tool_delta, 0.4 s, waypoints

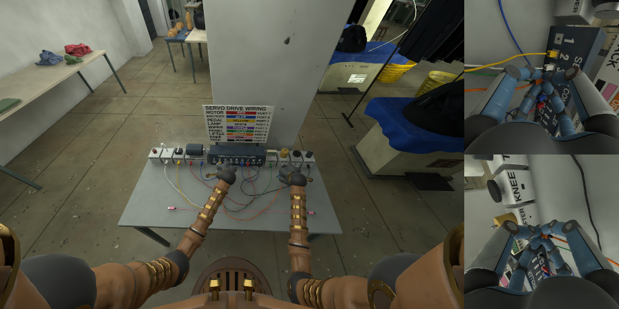R 352 874 584, 13 72 68, -83 45 -33, 14, tips 0 -15 174, 17 -4 175, -4 18 176, -11 0 172. L -46 886 613, -9 72 68, -80 -46 39, 12, tips 0 14 174, 18 5 176, -4 -17 175, -11 0 173. Base. Head 0 50. Camera 973, 0 77 64, 100 0 0

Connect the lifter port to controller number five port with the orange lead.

R498493539489487483487t500500500i492505496m504493496r501500500 L451429511512487517488t500499499i492496495m504508495r502500499 B500500500
